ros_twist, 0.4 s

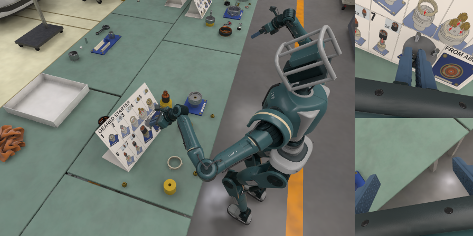R 421 -384 424, 66 -10 -74, -16 -99 -1, 110. L 566 425 210, 69 29 -66, 39 -92 1, 7. Base. Camera -52 955 1171, 42 -50 -75, -77 -64 0

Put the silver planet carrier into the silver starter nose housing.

right_twist: {linear: {x: 0.000, y: 0.000, z: 0.000}, angular: {x: 0.00, y: 0.00, z: 0.00}}
right_gripper: {position: 0.110}
left_twist: {linear: {x: 0.017, y: -0.123, z: 0.029}, angular: {x: 0.01, y: 0.01, z: -0.72}}
left_gripper: {position: 0.000}
cmd_vel: {linear: {x: 0.000, y: 0.000}, angular: {z: 0.000}}
